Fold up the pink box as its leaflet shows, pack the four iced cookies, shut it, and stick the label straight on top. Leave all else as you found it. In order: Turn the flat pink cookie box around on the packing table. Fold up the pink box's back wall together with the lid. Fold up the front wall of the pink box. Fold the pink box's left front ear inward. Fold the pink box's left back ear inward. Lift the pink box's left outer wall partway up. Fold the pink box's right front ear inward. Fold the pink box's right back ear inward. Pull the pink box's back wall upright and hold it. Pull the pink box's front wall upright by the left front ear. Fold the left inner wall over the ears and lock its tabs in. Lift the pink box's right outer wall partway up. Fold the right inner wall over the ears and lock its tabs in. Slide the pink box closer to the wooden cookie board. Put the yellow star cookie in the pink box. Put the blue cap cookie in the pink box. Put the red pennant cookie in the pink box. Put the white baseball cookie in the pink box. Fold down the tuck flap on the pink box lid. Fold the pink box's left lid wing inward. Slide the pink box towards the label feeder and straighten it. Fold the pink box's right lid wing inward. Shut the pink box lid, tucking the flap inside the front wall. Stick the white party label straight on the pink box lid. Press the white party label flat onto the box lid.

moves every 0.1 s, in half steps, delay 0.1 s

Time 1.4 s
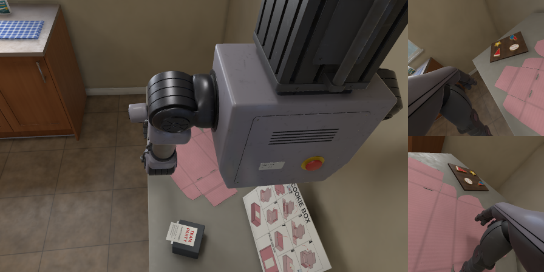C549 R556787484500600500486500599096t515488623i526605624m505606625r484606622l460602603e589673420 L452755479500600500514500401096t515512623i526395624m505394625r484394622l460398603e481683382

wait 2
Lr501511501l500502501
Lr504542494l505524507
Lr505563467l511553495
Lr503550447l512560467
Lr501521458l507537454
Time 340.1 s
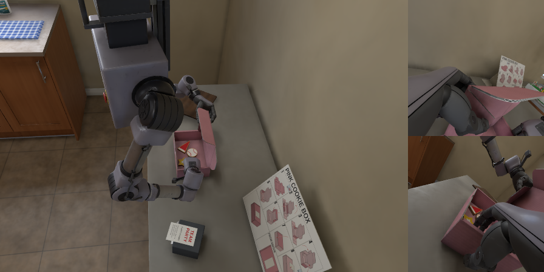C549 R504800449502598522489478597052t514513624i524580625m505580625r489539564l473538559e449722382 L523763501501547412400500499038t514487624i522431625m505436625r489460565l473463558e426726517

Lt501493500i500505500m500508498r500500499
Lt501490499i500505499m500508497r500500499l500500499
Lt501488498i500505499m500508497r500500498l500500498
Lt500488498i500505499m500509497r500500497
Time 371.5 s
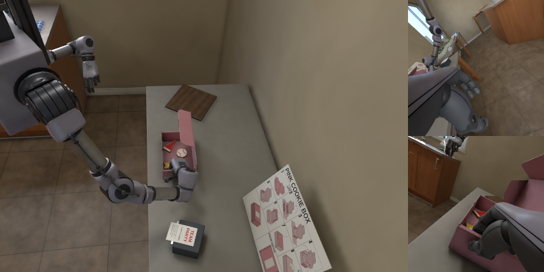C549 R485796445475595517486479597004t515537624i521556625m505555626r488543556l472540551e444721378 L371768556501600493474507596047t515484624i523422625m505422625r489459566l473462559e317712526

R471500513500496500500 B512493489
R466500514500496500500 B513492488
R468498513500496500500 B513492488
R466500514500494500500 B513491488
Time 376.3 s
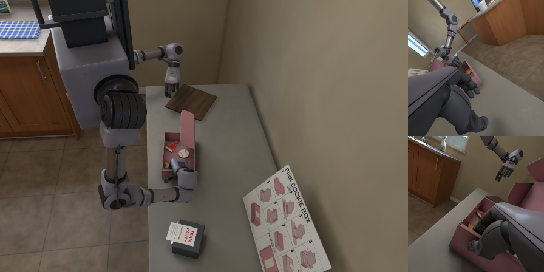C549 R485796444475595516485480597004t515537624i521556625m505554625r488543556l472540551e442727375 L474768556499600493507507599047t515484624i523422625m505422625r489459566l473462559e412712546

R476500506501496502500 B511496491
R477500503 B510497492
R481498503502496499500 B509497493
R484500504 B507498494
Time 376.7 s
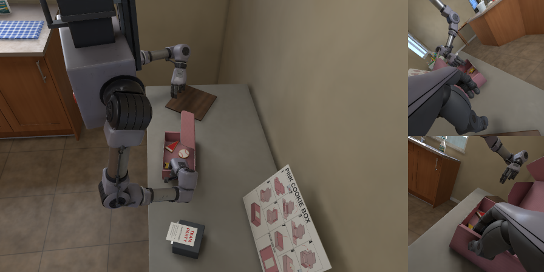C549 R485796444475595516486480597004t515537624i521556625m505554625r488543556l472540551e441726377 L482768555499600493510507599047t515484624i523422625m505422625r489459566l473462559e421712547

R488500502500498500500 B506498495
R489500501 B504499496
R494498501 B503499497
hold
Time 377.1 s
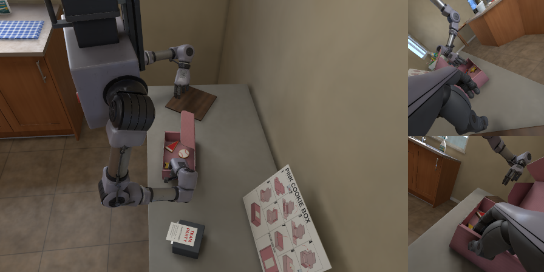C549 R485796444475595516485479597004t515537624i521556625m505554625r488543556l472540551e441726377 L486768555499600493511507599047t515484624i523422625m505422625r489459566l473462559e425712547

R498500501
hold
hold
hold
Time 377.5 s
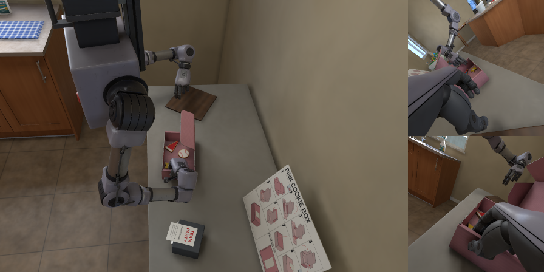C549 R485796444475595516486479597004t515537624i521556625m505554625r488543556l472540551e441726377 L486768555499600493512507599047t515484624i523422625m505422625r489459566l473462559e426712547

Rt501527489i499487495m500483489 L485508460496494500500t500501500i500499500m500499500
Rt500512496i500494498m500492496 L471516420491486500500t500503500i500497500m500497500
Rt501500500i500501500m500499500 L462522400487484500500
Rt500499500m500501500 L464520404486484499500
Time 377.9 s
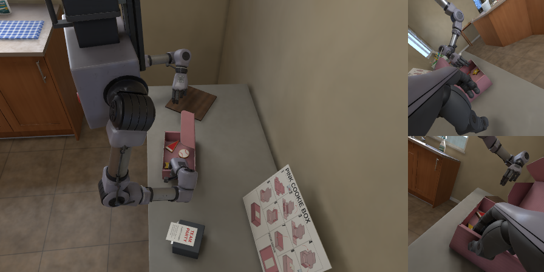C549 R485796444475595517486479597005t515536625i521557625m505554626r488543556l472540551e441726377 L482770544499599489505511599050t515485624i523421625m505420625r489459566l473462559e419715544

Ri500501500 L466520404488484499500
R498496501t499500499m500501499 L471522404488486499500
R497478499t500499500i500502500m500502500 L483526402490490499500
R495460498t500496500i501505500m500507500r500499502l500499501 L494530405
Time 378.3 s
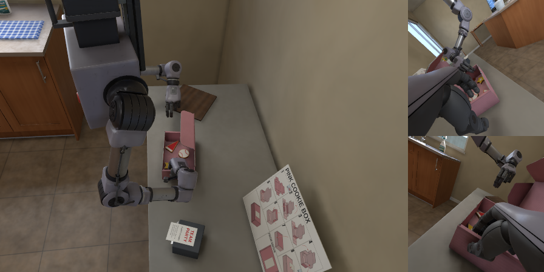C549 R484795444475595517486479597009t515533625i521559625m505556626r488543556l472540551e441726377 L476775522501598481494519598052t515487624i524420625m505419625r489459566l473462559e406719534

R492446493t500492500i501509500m500510500r500499505l500499504 L503536417497498499500
R491442484497502499500t500491499i501511500m500512499r500499505l500499504 L508544434
R498452462495508496500t500490500i501512500m500511500r500499506l500499505 L509554461
R504462436493512492500t500490500i501511500m500511500r500499505l500499504 L508562482
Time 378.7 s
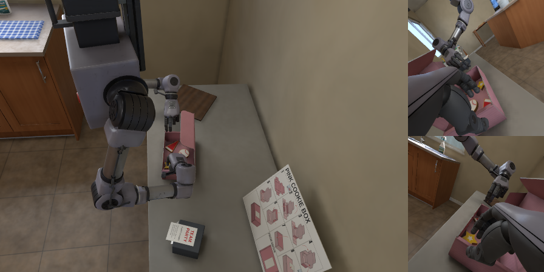C549 R483783442476596516487481597028t515525624i522569625m505568625r488541561l473539555e436724374 L476784506502598479493521598052t515487624i524420625m505419625r489459566l473462559e404724520

R509470416491516491500t500489500i501511500m500511500r500499504l500499504 L507566492
R518478408489520492500t500489500i501510500m500511500 L509562495
R535484413488520495500t500493500m500507500r500500501 L506546494
R552488424486518499500i500502500r500500501 L503530494
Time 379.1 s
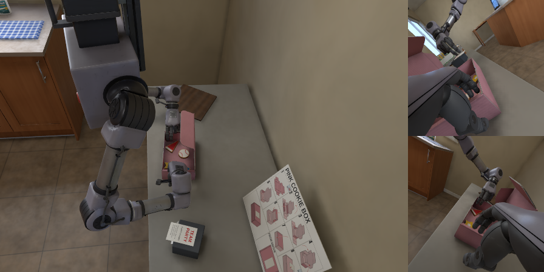C549 R486777424483598511499489599055t515512624i524583625m505582625r489540565l473538559e435716353 L478797504502598479493521597052t515487624i524420625m505419625r489459566l473462559e410727516

R571490439486520503500 L501522493
R581494456488520511500 L501522493
R588496477493520517500 L501526490r500500503
R591496496498520522500 L501530488
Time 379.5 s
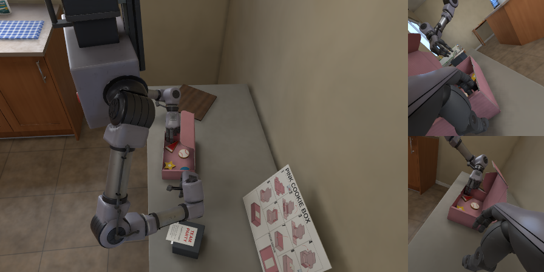C549 R501776412479598505513498599058t515510624i524583625m505583625r489540566l473538559e449710338 L478800502504598479494521597052t515487624i524420625m505419625r488459560l473462559e412727514

R586498512502520524500 L500530491r500500506
R580498522504520525500 Lr500501508
R563498532505518522500 Lr500502510
R544498540506516519500 Lr500502511
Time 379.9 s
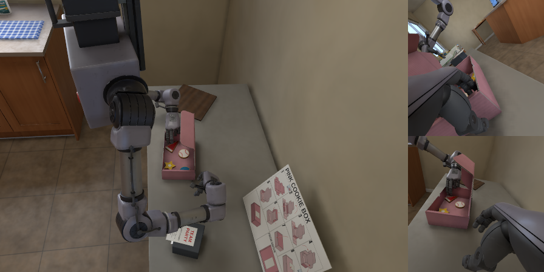C549 R520775417461591513530499595058t515510624i524583625m505583625r489540566l473538559e467718348 L479800502506598479494521598053t515487624i524420625m505419625r488458557l473462559e411727513

R524500548506514515500 Lr500502512
R512500555504512512500 Lr500501513
R504498557503512510500 L498528496499500512500r500501514
R503498560504512512500 Lr500500515
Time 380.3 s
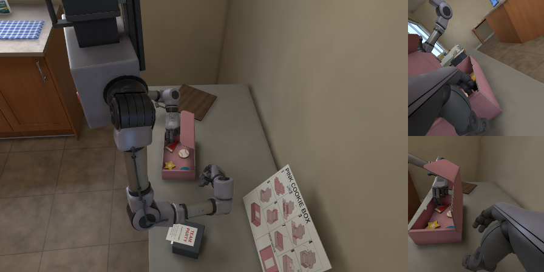C549 R522775429453586520539499592058t515510624i524583625m505583625r489540566l473538559e469723359 L479800502506598479494521598053t515487624i524420625m505419625r489460559l473462559e411727513

R504500562504510512500 Lr500500515
R503500555503510510500 Lr500500516
R502498533 Lr500499516
R501498506501502502500 Lr500498516
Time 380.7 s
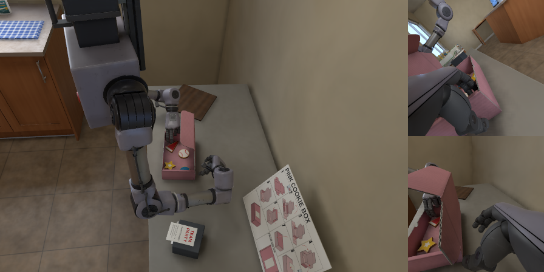C549 R523775441449582526545500589058t515510624i524583625m505583625r489540566l473538559e470726368 L479800502506598479494521598053t515487624i524420625m505419625r489462561l473462559e411727513

R502498495 Lr500498517
L500530491r500497518
hold
Lr500496518
